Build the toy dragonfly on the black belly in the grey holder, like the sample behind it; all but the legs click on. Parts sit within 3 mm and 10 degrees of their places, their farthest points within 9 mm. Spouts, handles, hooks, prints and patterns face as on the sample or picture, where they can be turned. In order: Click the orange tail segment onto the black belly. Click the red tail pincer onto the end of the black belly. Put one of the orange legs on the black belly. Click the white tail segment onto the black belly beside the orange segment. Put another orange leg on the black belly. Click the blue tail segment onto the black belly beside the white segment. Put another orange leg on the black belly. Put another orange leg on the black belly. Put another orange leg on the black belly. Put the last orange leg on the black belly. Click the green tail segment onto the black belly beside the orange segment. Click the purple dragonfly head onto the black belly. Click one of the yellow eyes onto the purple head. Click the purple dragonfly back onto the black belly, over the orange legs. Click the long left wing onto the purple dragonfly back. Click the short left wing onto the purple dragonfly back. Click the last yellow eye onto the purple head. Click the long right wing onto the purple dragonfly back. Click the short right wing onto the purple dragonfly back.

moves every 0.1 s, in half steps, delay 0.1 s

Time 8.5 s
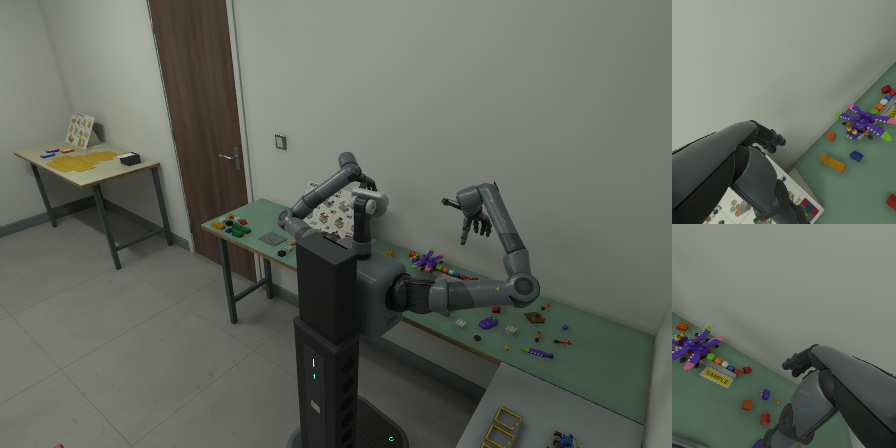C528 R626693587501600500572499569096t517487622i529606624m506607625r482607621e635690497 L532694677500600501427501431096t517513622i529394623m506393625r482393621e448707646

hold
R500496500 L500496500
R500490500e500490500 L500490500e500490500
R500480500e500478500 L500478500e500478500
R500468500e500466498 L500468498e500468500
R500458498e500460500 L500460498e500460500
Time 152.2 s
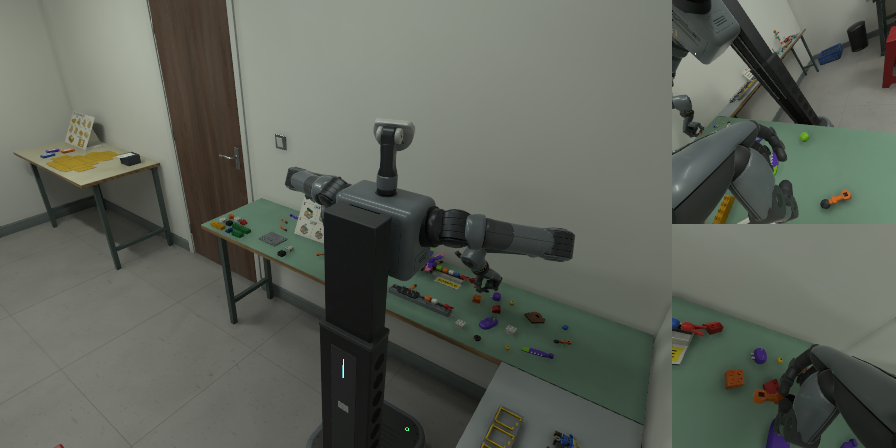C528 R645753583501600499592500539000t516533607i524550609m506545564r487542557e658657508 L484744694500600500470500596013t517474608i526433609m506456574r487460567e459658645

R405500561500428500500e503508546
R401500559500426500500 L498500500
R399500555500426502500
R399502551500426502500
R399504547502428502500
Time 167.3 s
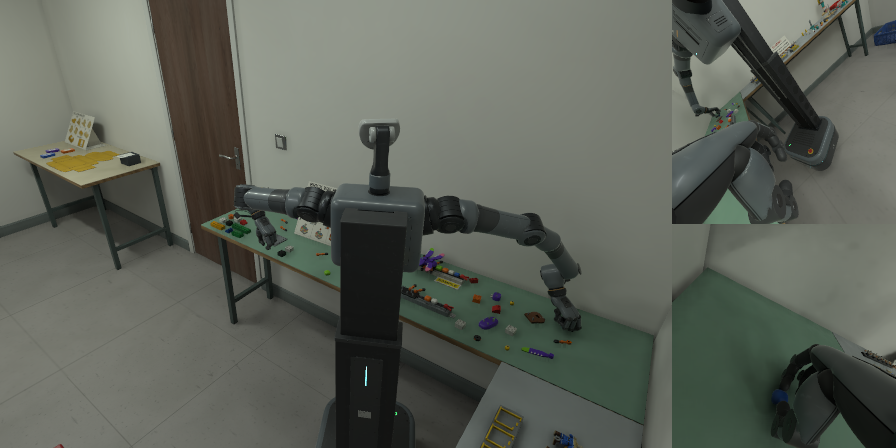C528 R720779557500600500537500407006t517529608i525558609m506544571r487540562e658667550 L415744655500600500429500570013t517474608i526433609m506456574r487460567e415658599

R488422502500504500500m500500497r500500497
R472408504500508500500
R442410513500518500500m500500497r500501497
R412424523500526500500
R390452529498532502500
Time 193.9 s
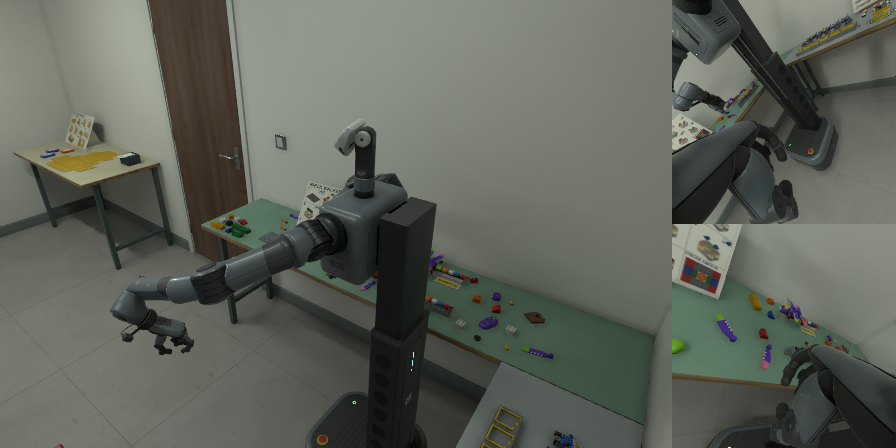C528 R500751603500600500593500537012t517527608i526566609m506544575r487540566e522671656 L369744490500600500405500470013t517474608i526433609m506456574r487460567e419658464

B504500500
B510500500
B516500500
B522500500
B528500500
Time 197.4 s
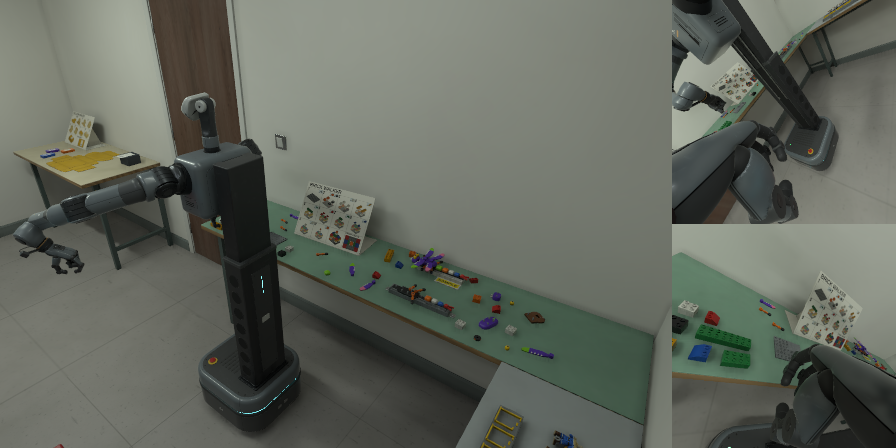C528 R352751718500600500593500537012t517527608i526566609m506544575r487540566e375671769 L222745603500600500405500470013t517474608i526433609m506456574r487460567e272658577

B511500500
hold
B501500496
B500500489
B500500478
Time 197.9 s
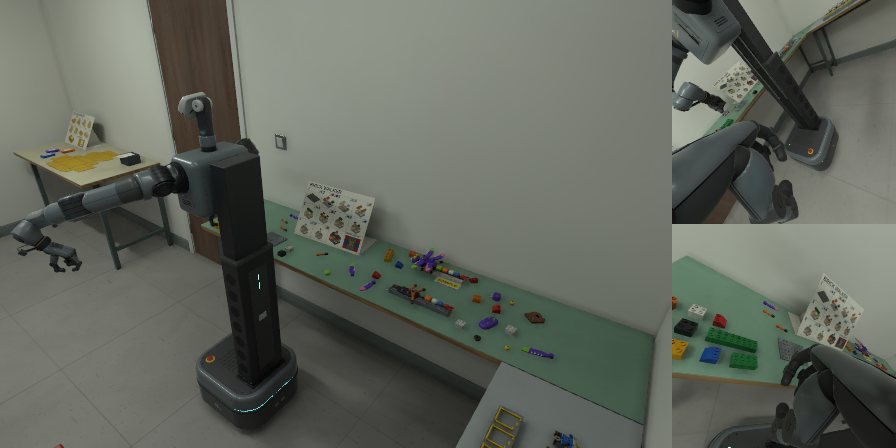C528 R350750720500600500593500537012t517527608i526566609m506544575r487540566e371671772 L219744606500600500405500470013t517474608i526433609m506456574r487460567e268658580

L498500504 B500500468
B500500459
L500498504 B500500451
L502498502 B500500444
R504500500 B500500438
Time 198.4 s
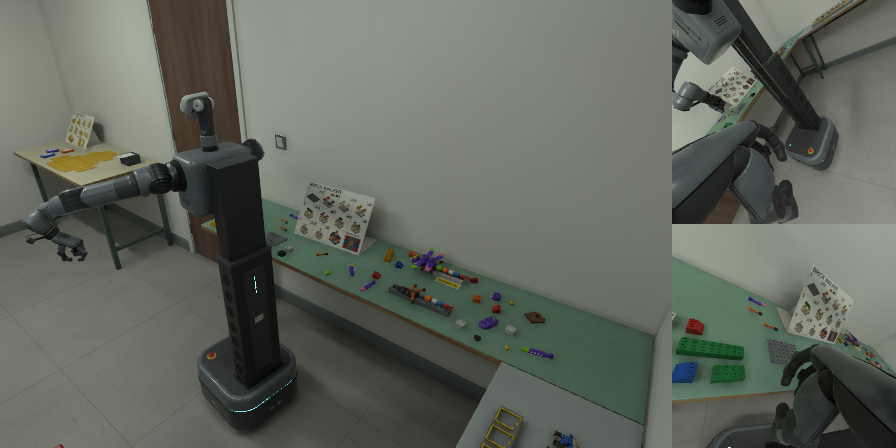C528 R360751723500600500597500523012t517527608i526566609m506544575r487540566e385671772 L214744629500600500401500484013t517474608i526433609m506456574r487460567e260658594

L502500502 B500500433
B500500428
L500500502 B500500423
B500500419
B500500417
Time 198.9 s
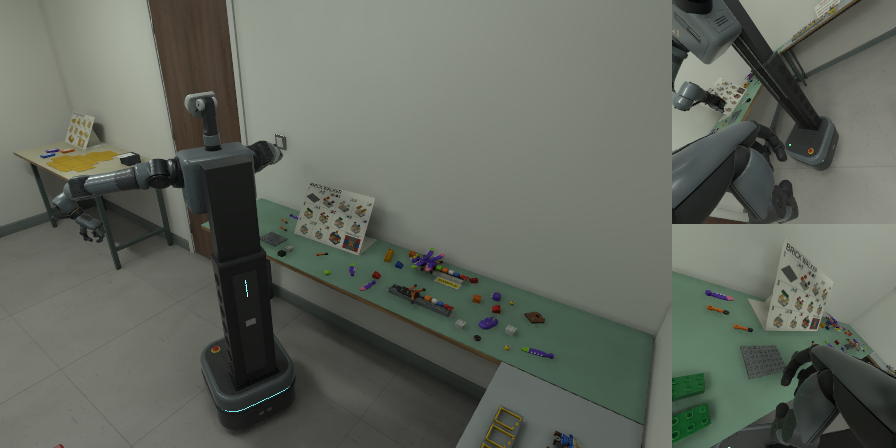C528 R379751726500600500600500497012t517527608i526566609m506544575r487540566e416671767 L214745673500600500400500510013t517474608i526433609m506456574r487460567e250659626

L502498500 B500500416
B500500416
B500500417
B500500419
B500500422
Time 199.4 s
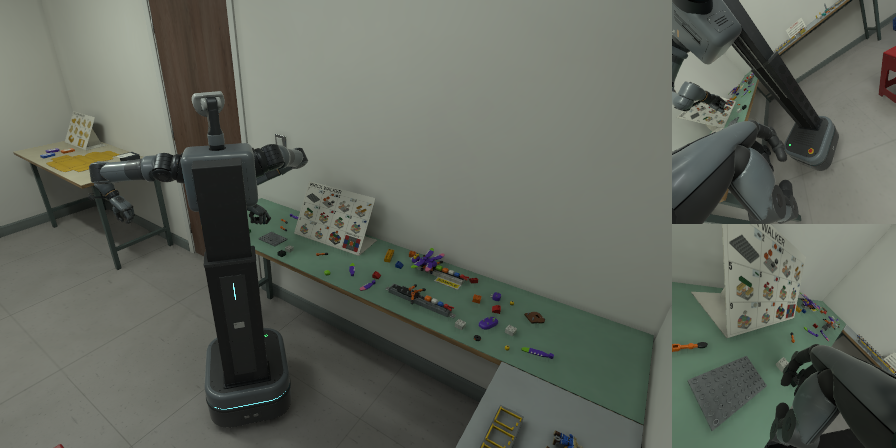C528 R404751721500600500593500464012t517527608i526566609m506544575r487540566e455671746 L231744727500600500409500542013t517474608i526433609m506456574r487460567e249659674

B500500426
B500500432
B500500438
B500500445
L498500498 B500500452
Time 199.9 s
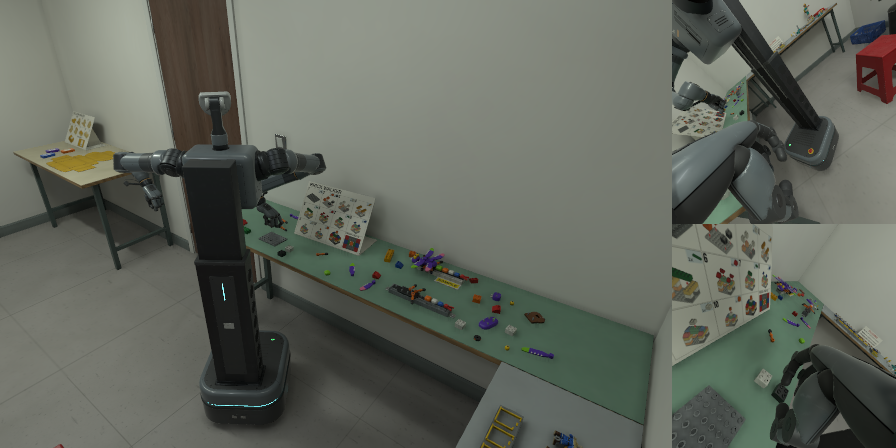C528 R420751713500600500583500444012t517527608i526566609m506544575r487540566e473671728 L252744758500600500421500562013t517474608i526433609m506456574r487460567e257659700

B500500461
L498500498 B500500469
L498500498 B500500478
R498498500 B500500487
L498500498
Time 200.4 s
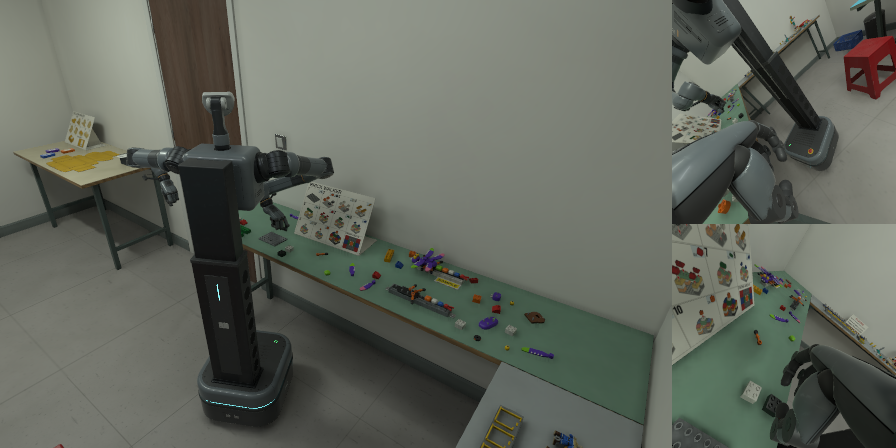C528 R427751708500600500575500434012t517527608i526566609m506544575r487540566e483671714 L266744773500600500430500571013t517474608i526433609m506456574r487460567e265658716

R498500500
hold
hold
hold
R498500524500486500500
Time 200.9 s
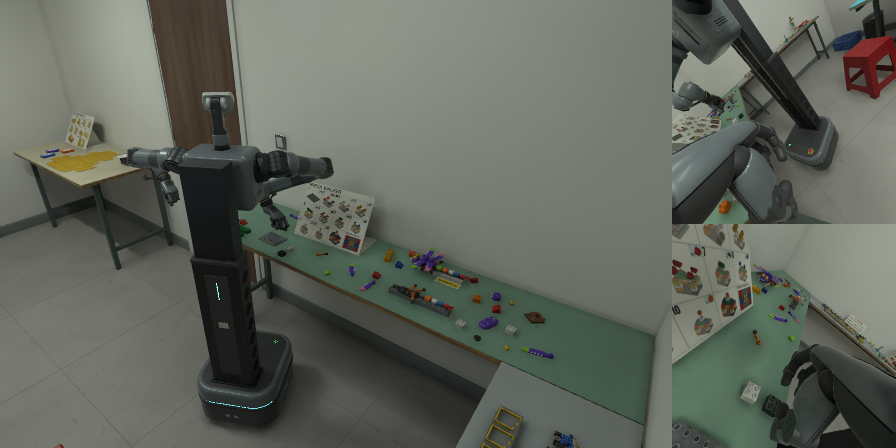C528 R427751708500600500575500434012t517527608i526566609m506544575r487540566e483671713 L266744773500600500430500571013t517474608i526433609m506456574r487460567e265658717

R495500550500472500500e474476532
R493500574500460500500e461460546
R491500590500450500500e457460545
R489500606500442500500
R489500616500436502500
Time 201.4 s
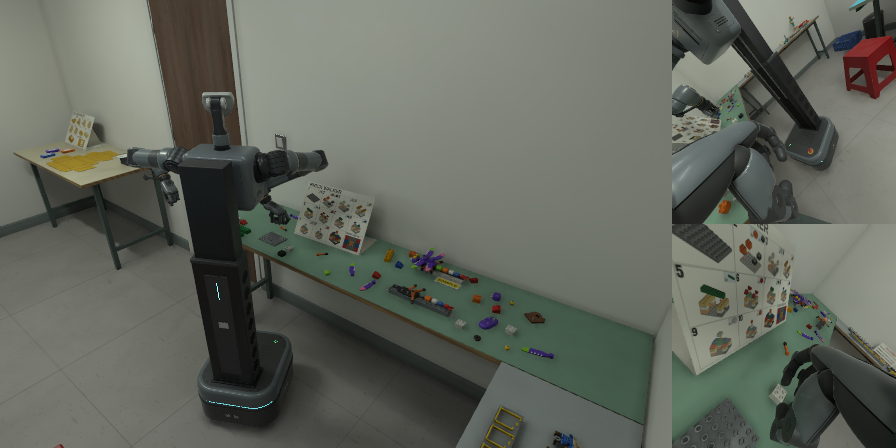C528 R425751725500600500593499463012t517527608i526566609m506544575r487540566e476665721 L266744773500600500430500571013t517474608i526433609m506456574r487460567e265658717

R489506618502432502500
R489514618502432502500
R489536608502440500500
R491560590502450500500
R493574562502464502500
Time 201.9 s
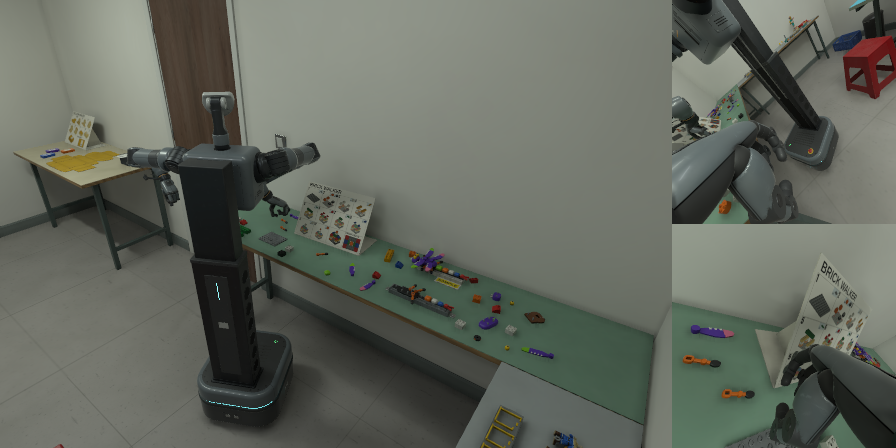C528 R422756755500600500598500520012t517527608i526566609m506544575r487540566e466658728 L266744773500600500430500571013t517474608i526433609m506456574r487460567e265658717

R496576534500480502500
R498566512500490502500
R500554502
R500534500
R500516498
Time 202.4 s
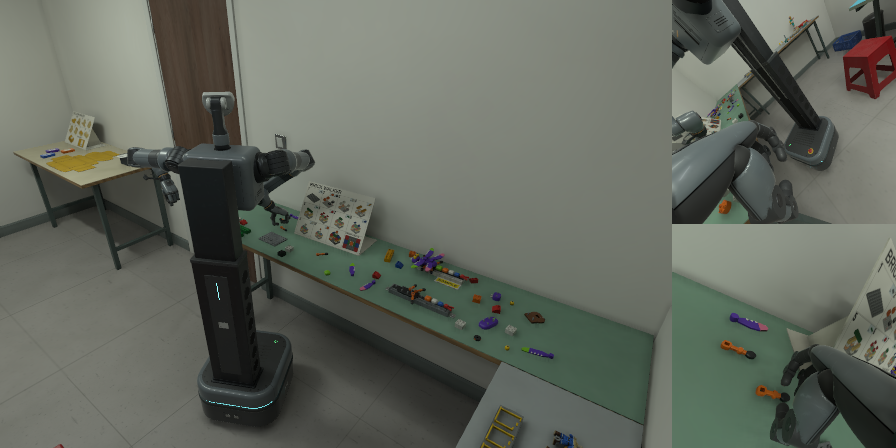C528 R422773762500600499594500534012t517527608i526566609m506544575r487540566e459667729 L266744773500600500430500571013t517474608i526433609m506456574r487460567e265658717

R500506498502500500500
hold
hold
hold
R512504500
R522508498500502500500
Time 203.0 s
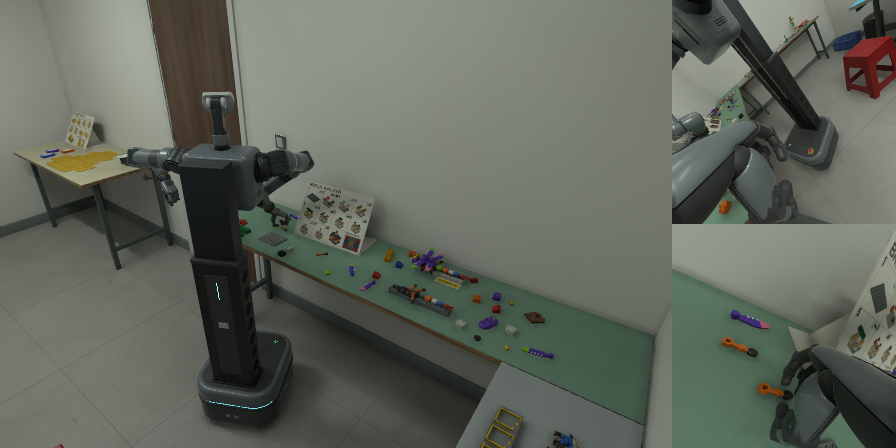C528 R422774762500600500594500534012t517527608i526566609m506544575r487540566e459668729 L266744773500600500430500571013t517474608i526433609m506456574r487460567e265658717

R524510498
R520510498500502500500
R512514498
R504516500
R500516500
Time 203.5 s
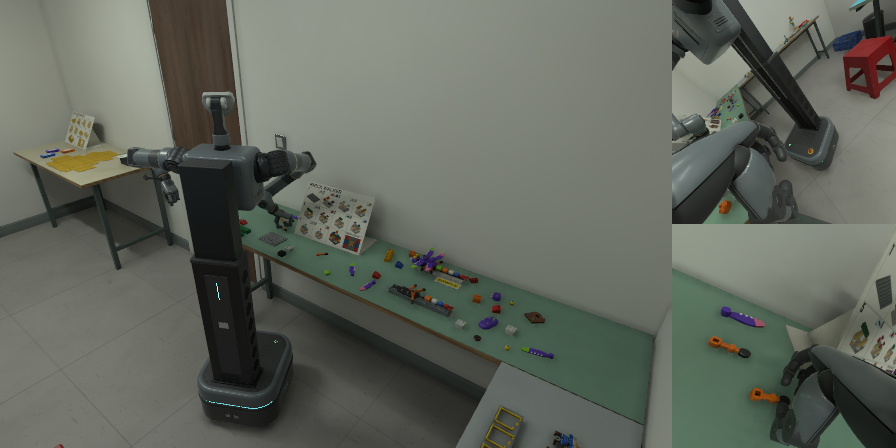C528 R427777762500600500595500532012t517527608i526566609m506544575r487540566e461669728 L266744773500600500430500571013t517474608i526433609m506456574r487460567e265658717

R500512500
R500510500
R500508500
R500506500
hold
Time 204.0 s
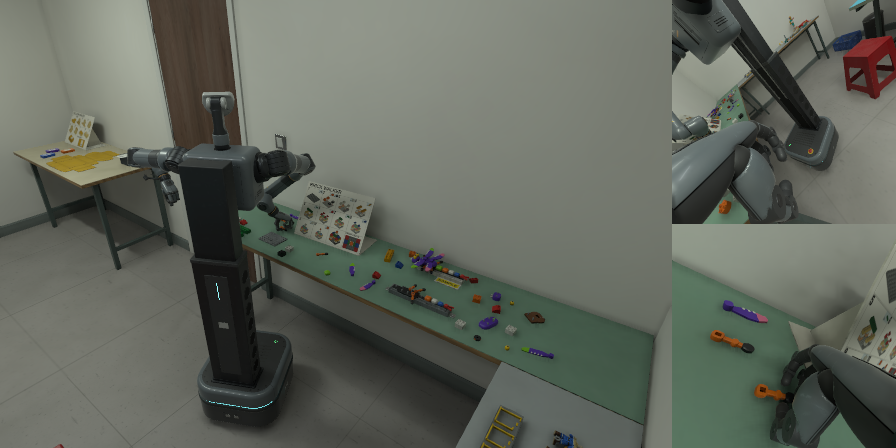C528 R427780762500600500595500532012t517527608i526566609m506544575r487540566e460671727 L266744773500600500430500571013t517474608i526433609m506456574r487460567e265658717

Rt500499500
hold
Rt500502500i500498500
Rt500505500i500496500
Ri500496500
Ri500496500
Ri500496500
Ri500496500
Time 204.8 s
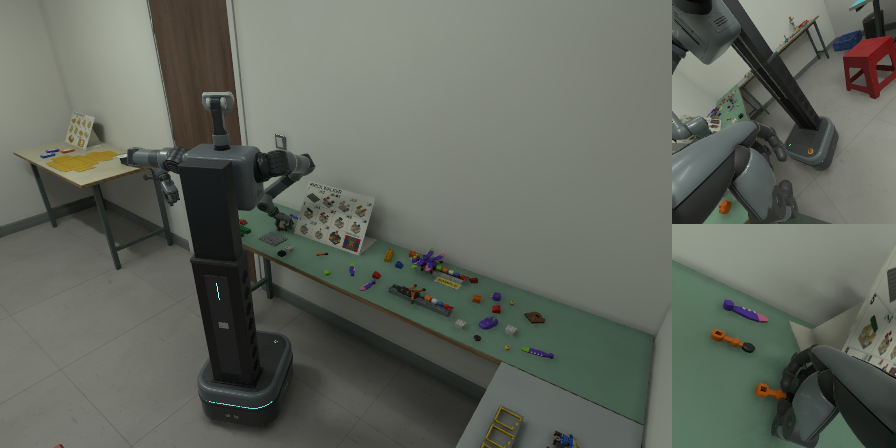C528 R427781762500600500595500532006t517531607i525562608m506544575r487540566e460672727 L266744773500600500430500571013t517474608i526433609m506456574r487460567e265658717

Rt500501500i500496500
Rt500502500i500496500
Rt500503500i500496500
Rt500504500i500496500
Ri500496500
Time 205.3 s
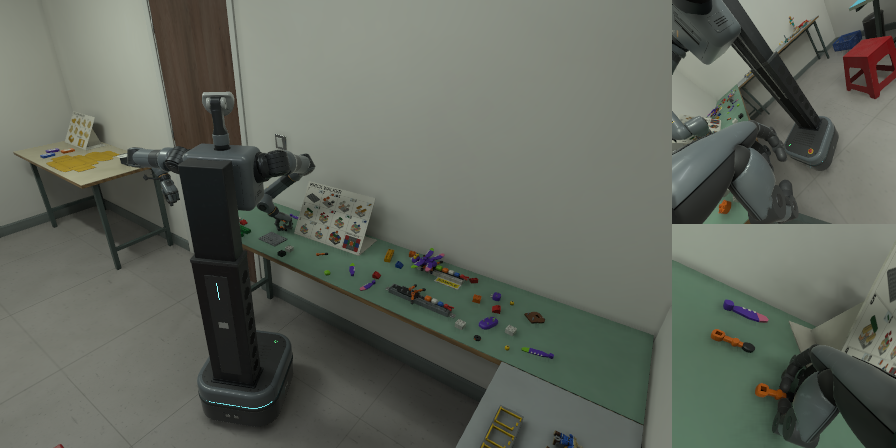C528 R427781762500600500595500532000t517534607i525556608m506544575r487540566e459672727 L266744773500600500430500571013t517474608i526433609m506456574r487460567e265658717

Rt500501500i500498500
Rt500501499i500498499m500500499
Rt501504498i500496497m500500497r500500497
Rt501507497i500494496
Rm500500497
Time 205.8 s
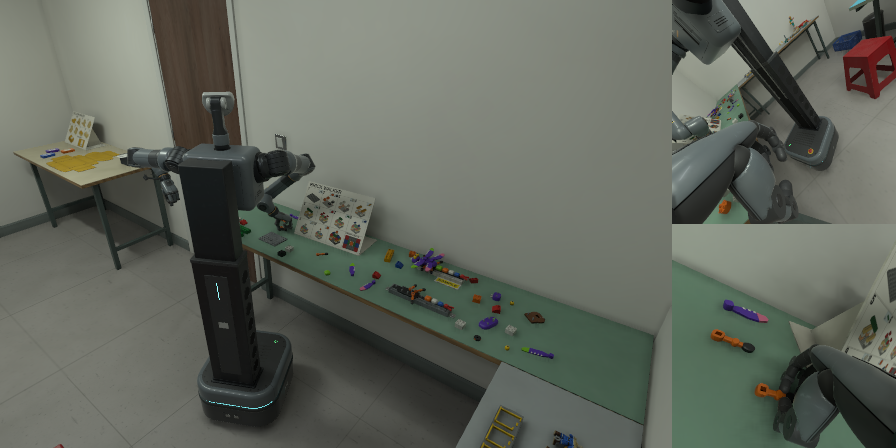C528 R427781762500600500595500532000t517535607i525554608m506544574r487541566e460672727 L266744773500600500430500571013t517474608i526433609m506456574r487460567e265658717

Rt501507497i499493496m500500497r500500497
Rm500500497r500500497
Rm500500497
R500496500m500500497r500500497
R500472498
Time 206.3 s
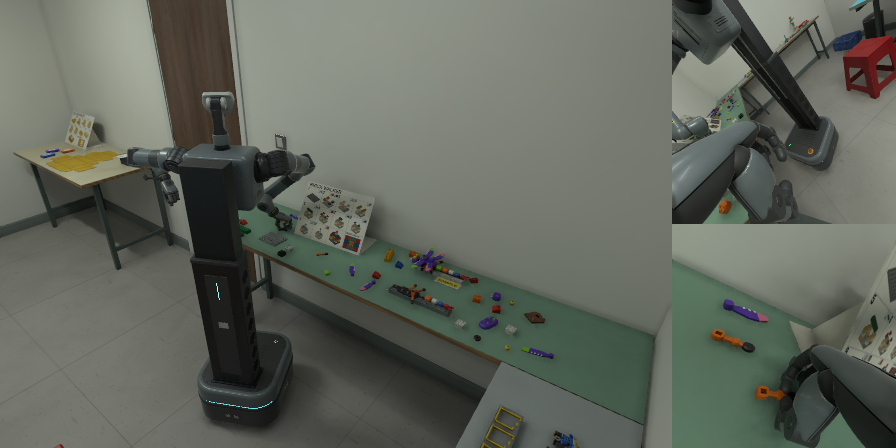C528 R427781762500600500595500532000t517536606i525553608m506544569r487541561e459672727 L266744773500600500430500571013t517474608i526433609m506456574r487460567e265658717

R500444498500502500500m500500497r500501497
R500416494500506500500
R498400482500514500500m500500497r500501498
R495396458500534500500
R491406434498554500500
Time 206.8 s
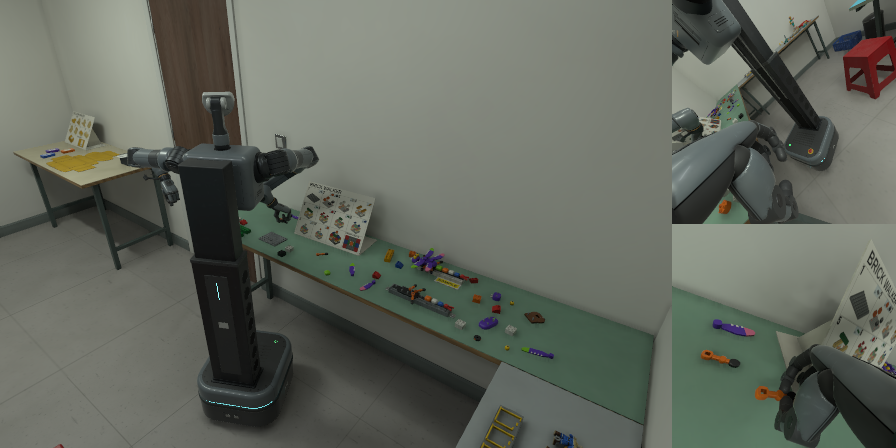C528 R426761759500600501597500525000t517536606i525553608m506544565r487542557e467658728 L266744773500600500430500571013t517474608i526433609m506456574r487460567e265658717

R487438418498566498500m500501499r500501499
R485472414498572498500
R485494418498568498500
R489500428498558500500
R491500442500546500500
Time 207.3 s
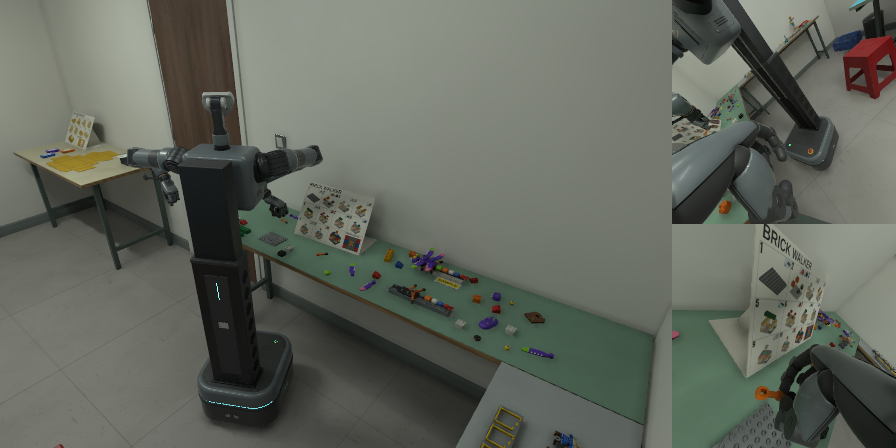C528 R423750740500600500596500471000t517536606i525553608m506545564r486543556e470661726 L266744773500600500430500571013t517474608i526433609m506456574r487460567e265658717

R493500458500536500500
R496500476498520500500
hold
hold
hold
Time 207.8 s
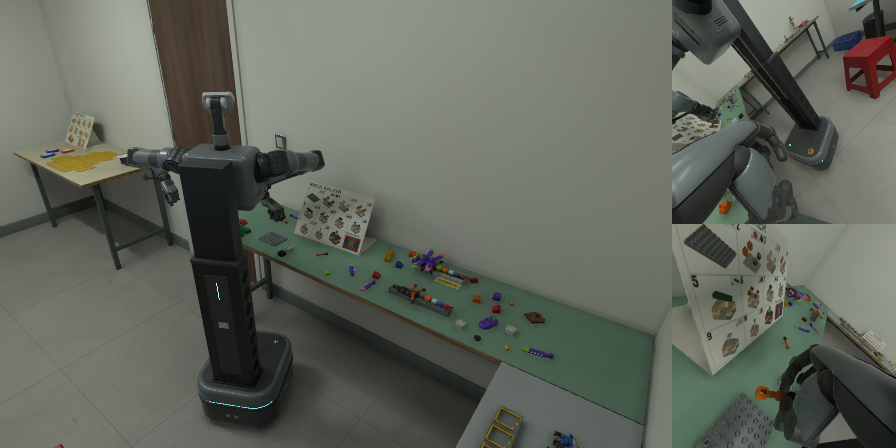C528 R421750731500600500585500447000t517536606i525553608m506545564r486543556e472665723 L266744773500600500430500571013t517474608i526433609m506456574r487460567e265658717

hold
B500500504
B500500512
B500500523
R498500500 L498500498 B500500534
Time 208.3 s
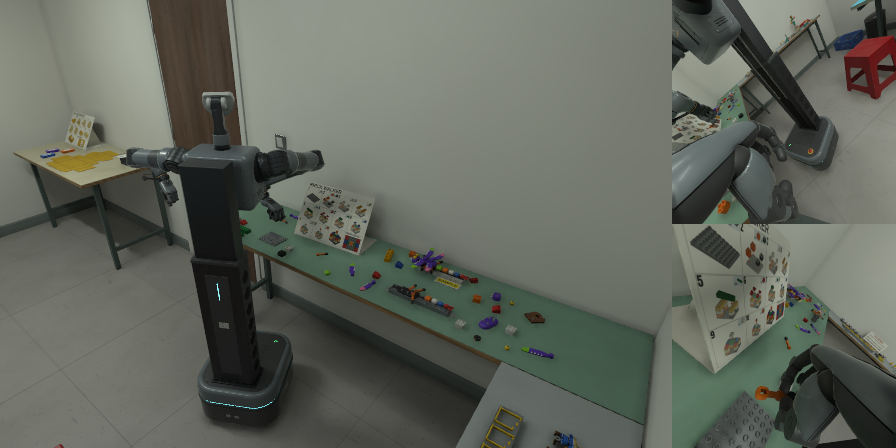C528 R420750732500600500586500449000t517536606i525553608m506545564r486543556e471665724 L264744771500600500428500570013t517474608i526433609m506456574r487460567e264658716

B500500542
L496500498 B500500549
R498500500 L498500498 B500500556
L500500498 B500500562
L500500498 B500500568
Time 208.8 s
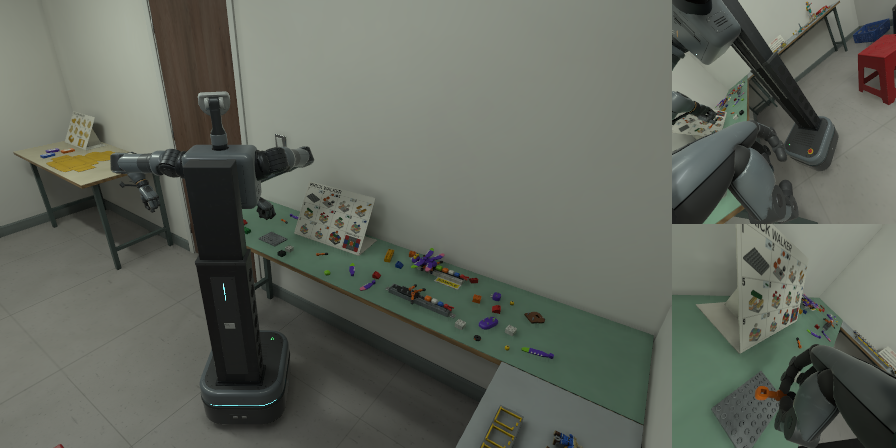C528 R405750738500600500594500465000t517536606i525553608m506545564r486543556e458665738 L244744748500600500417500556013t517474608i526433609m506456574r487460567e255658697

B500500573
B500500578
B500500581
L500500498 B500500583
B500500584
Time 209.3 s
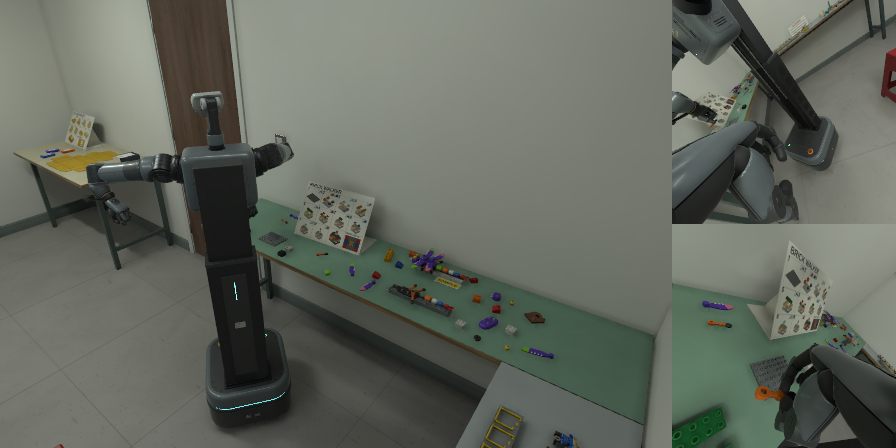C528 R379750742500600500600500492000t517536606i525553608m506545564r486543556e432665757 L222744707500600500405500531013t517474608i526433609m506456574r487460567e248658662

B500500584
B500500583
B500500581
B500500577
B500500572
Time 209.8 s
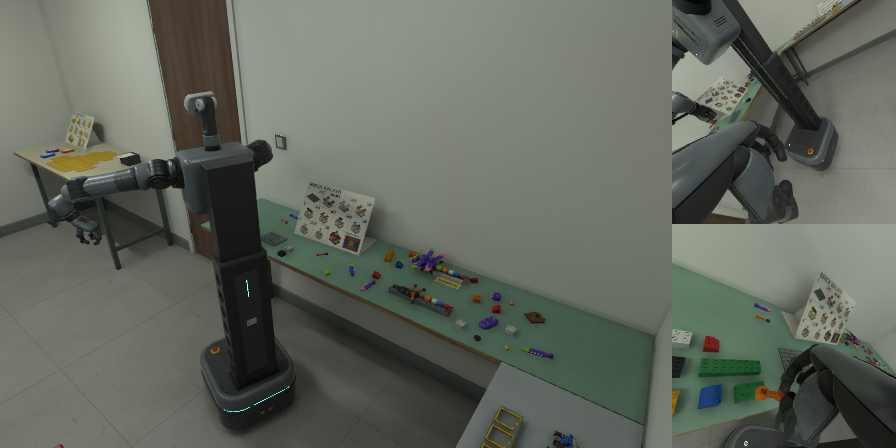C528 R352750738500600500597500523000t517536606i525553608m506545564r486543556e397665768 L213745657500600500400500501013t517474608i526433609m506456574r487460567e251658621

B500500566
B500500560
L500498502 B500500553
B500500546
B500500537
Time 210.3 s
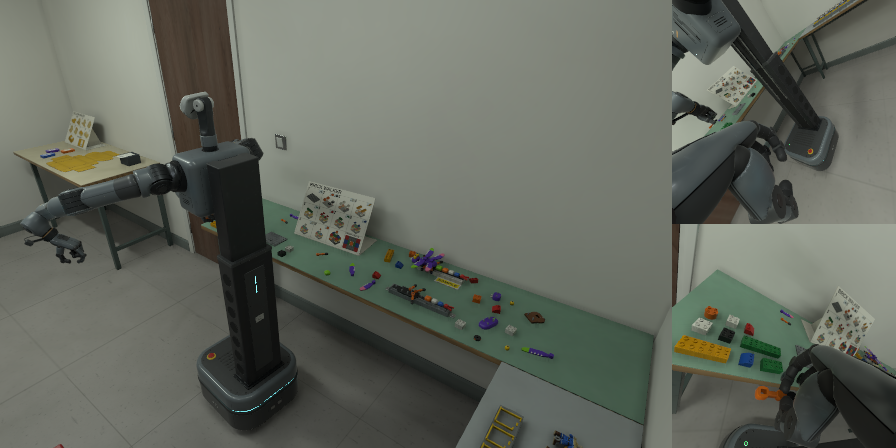C528 R333750729500600500590500544000t517536606i525553608m506545564r486543556e368665769 L215744619500600500402500478013t517474608i526433609m506456574r487460567e261658592

B500500529
R502500502t503506498 L502500504 B500500520
B500500510
R502500502 L500498504
hold
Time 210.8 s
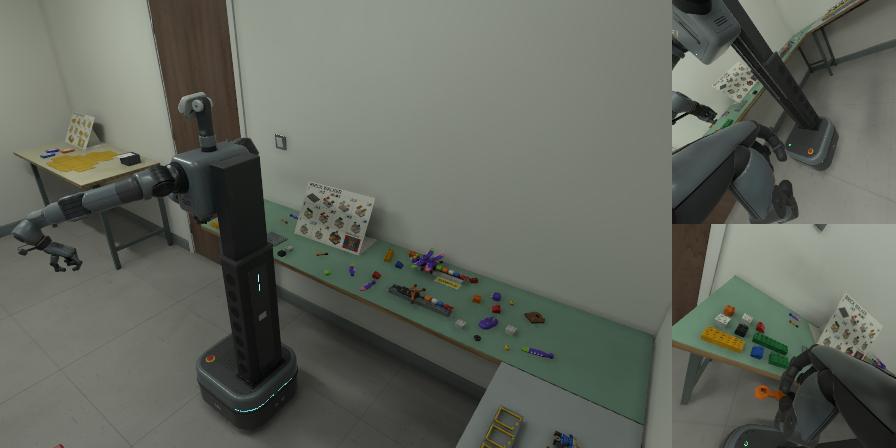C528 R327750725500600500586500551000t517536607i525553608m506545564r486543556e357665767 L219745607500600501404500470013t517474608i526433609m506456574r487460567e268658581

hold
hold
hold
hold
B497500500
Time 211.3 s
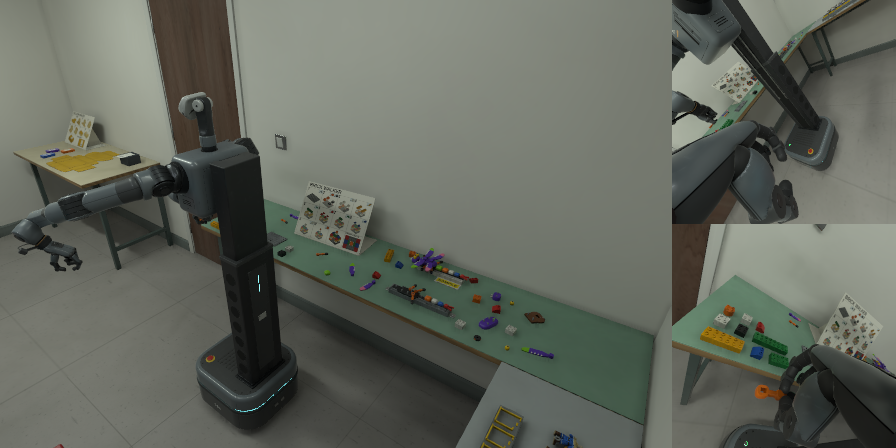C528 R327750726500600500586500551000t517536607i525553608m506545564r486543556e357665767 L218744607500600500404500471013t517474608i526433609m506456574r487460567e267658581

B492500500
B485500500
B479500501
B473500501
B468500501
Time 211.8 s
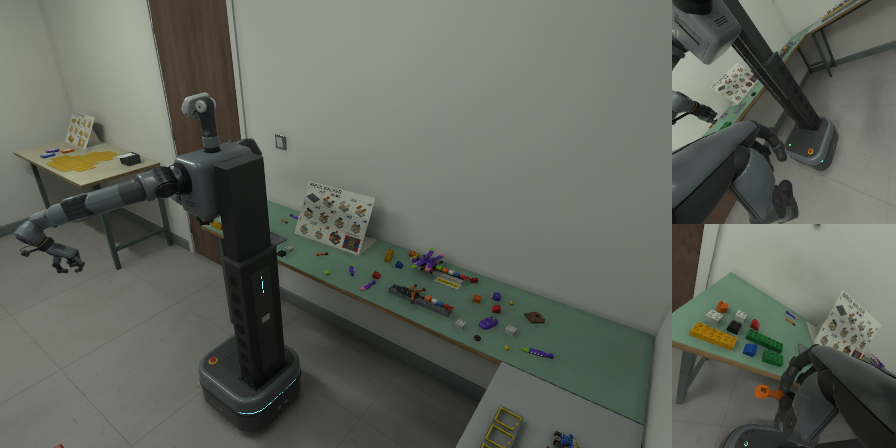C528 R333751722500600500586500551000t517536607i525553608m506545564r486543556e362665764 L224744603500600500404500471013t517474608i526433609m506456574r487460567e272658577

B462500501
B457500501
B452500501
B447500500
B443500500
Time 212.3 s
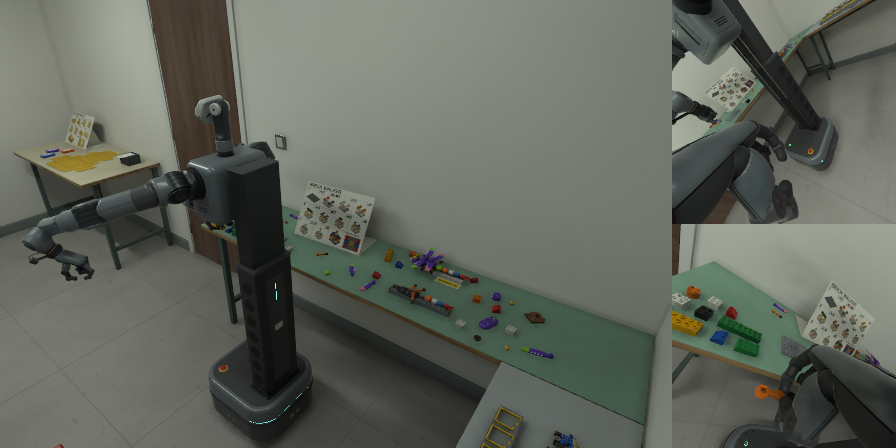C528 R350751707500600500586500551000t517536607i525553608m506545564r486543556e378665751 L242744589500600500404500470013t517474608i526433609m506456574r487460567e289658564

B440500500
B436500501
B432500501
B430500501
B429500501
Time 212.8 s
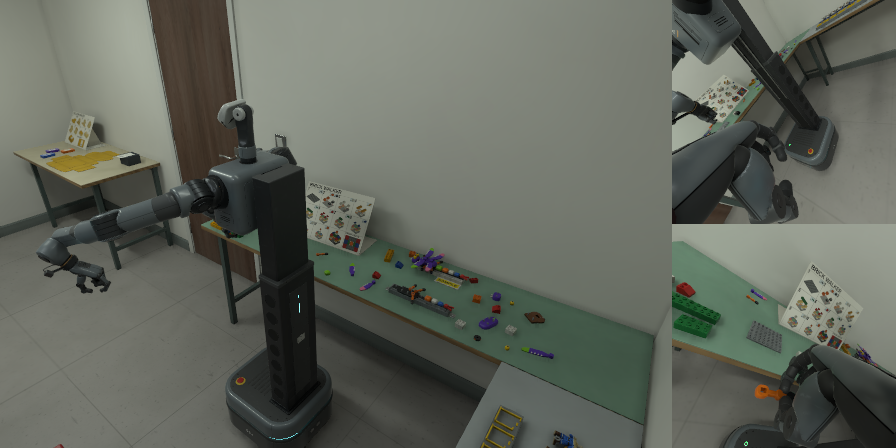C528 R377751686500600500586500552000t517536607i525553608m506545564r486543556e404665730 L269744568500600500405500470013t517474608i526433609m506456574r487460567e315658543

B427500501
B426500501
B425500501
B425500501
B426500501
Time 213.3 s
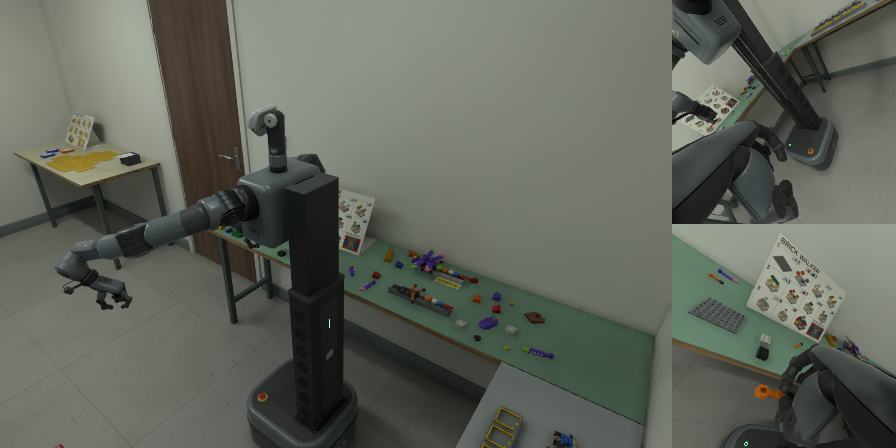C528 R408750662500600500585500552000t517536607i525553608m506545564r486543556e435665706 L300744543500600500405500470013t517474608i526433609m506456574r487460567e346658519

B427500501
B429500501
B431500501
B433500501
B436500500
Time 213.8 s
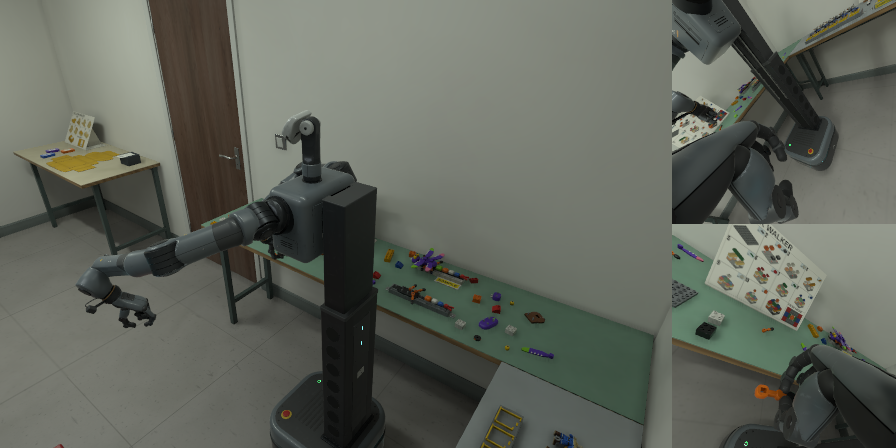C528 R438750638500600500585500552000t517536607i525553608m506545564r486543556e465665682 L331744519500600500405500470013t517474608i526433609m506456574r487460567e377658495

B440500500
B443500500
B448500501
B452500501
B457500501
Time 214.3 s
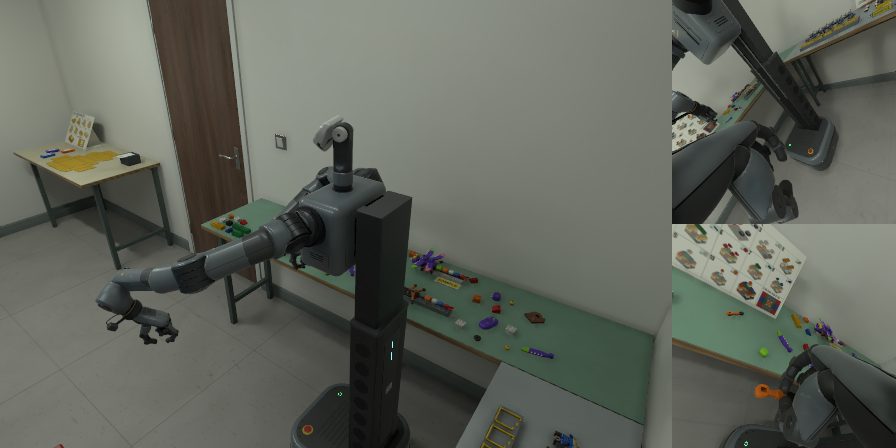C528 R463750619500600500585500552000t517536607i525553608m506545564r486543556e490665663 L355744500500600500405500469013t517474608i526433609m506456574r487460567e403658475

B463500500
B469500500
B474500500
B479500500
B485500500
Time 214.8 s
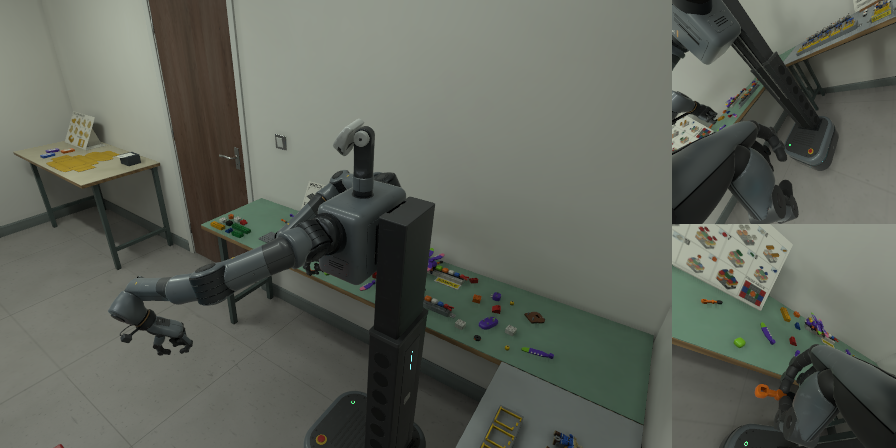C528 R477750609500600500585500552000t517536607i525553608m506545564r486543556e505665651 L370744489500600500405500469013t517474608i526433609m506456574r487460567e418658464

B492500500
B498500499
B500500493
B500500484
B500500473
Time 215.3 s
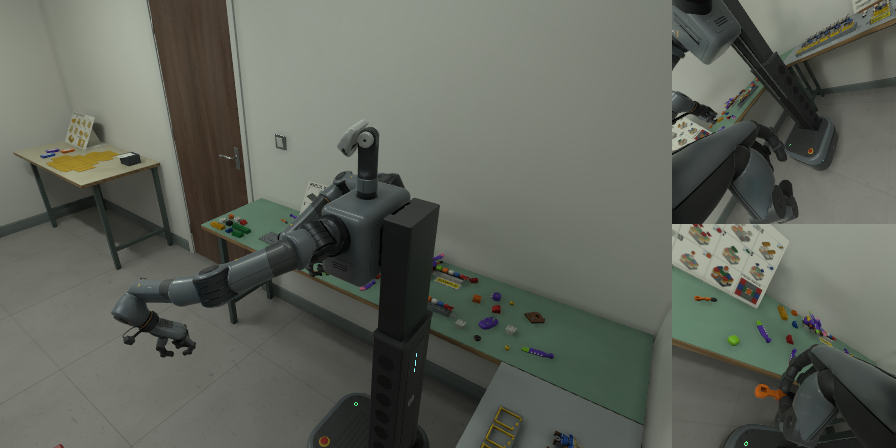C528 R479750607500600500586500552000t517536607i524553608m506545564r486543556e509665649 L371744488500600500405500470013t517474608i526433609m506456574r487460567e421658461

L502498502 B500500464
R504500502 L502498504 B500500456
B500500449
B500500442
L500500502 B500500436
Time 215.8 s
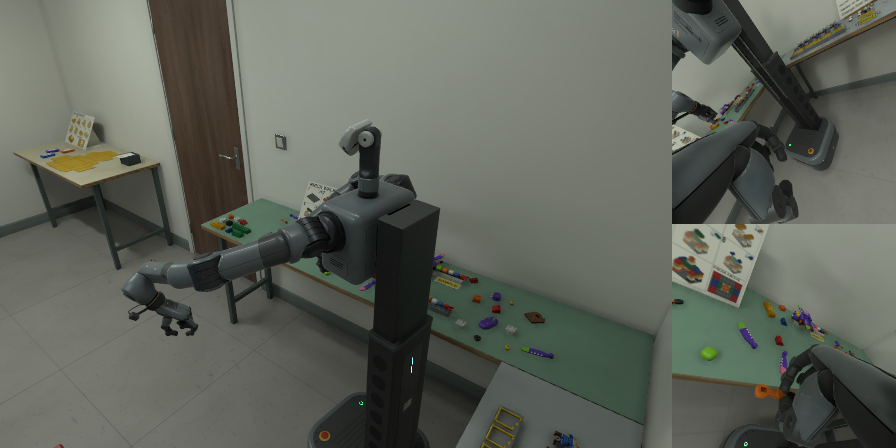C528 R492750614500600500593500538000t517536607i525553608m506545564r486543556e525665651 L366744514500600500401500485013t517474608i526433609m506456574r487460567e412658477

B500500430
B500500425
L502498502 B500500421
R502500500 B500500418
B500500417
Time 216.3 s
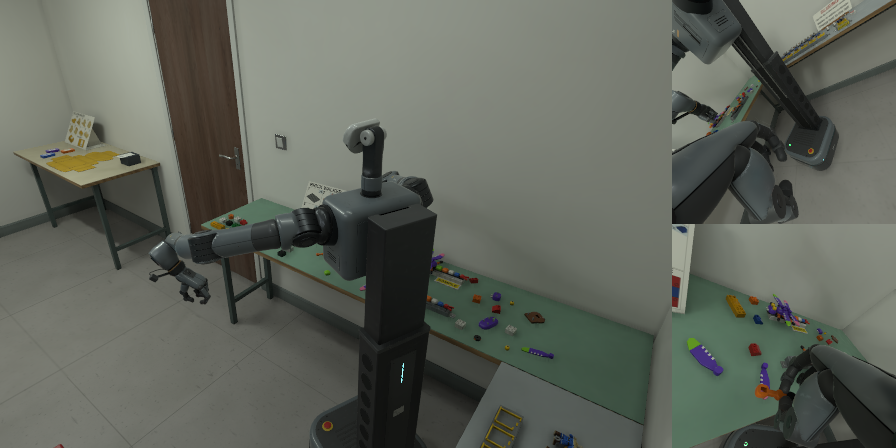C528 R515750622500600500599500512000t517536607i524553608m506545564r486543556e556665648 L367744559500600500401500512013t517474608i526433609m506456574r487460567e402659510

B500500416
B500500416
B500500418
B500500421
B500500425
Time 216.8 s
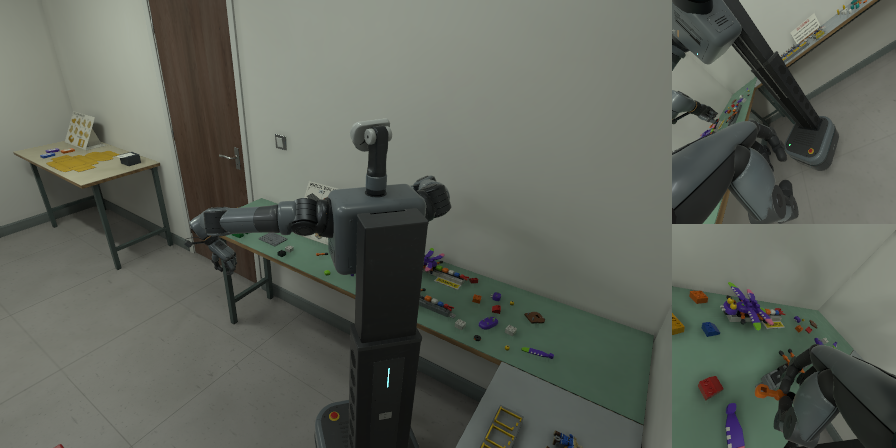C528 R546751622500600500598500478000t517536607i525553608m506545564r486543556e596665632 L385744611500600500410500544013t517474608i526433609m506456574r487460567e403659558

B500500429
B500500435
B500500442
L498500498 B500500449
B500500456
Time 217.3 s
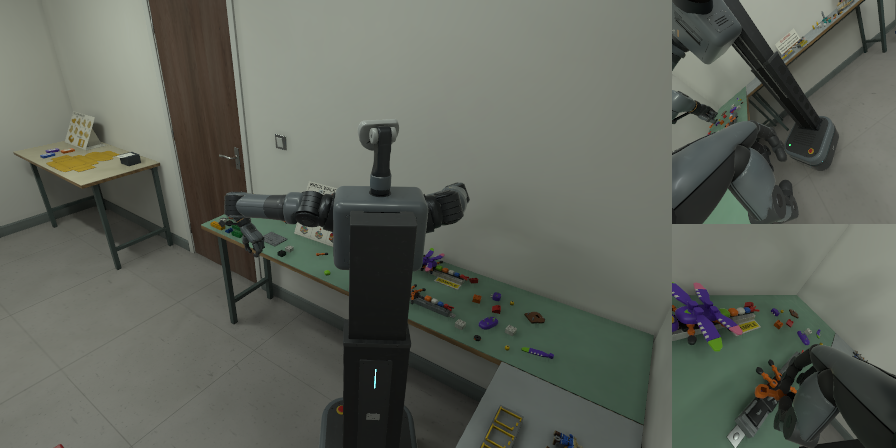C528 R565750617500600500591500458000t517536607i524553608m506545564r486543556e614665617 L406744641500600500422500563013t517474608i526433609m506456574r487460567e410659583

L498500498 B500500465
B500500474
R498498500 L498500498 B500500484
L496500496 B500500493
hold
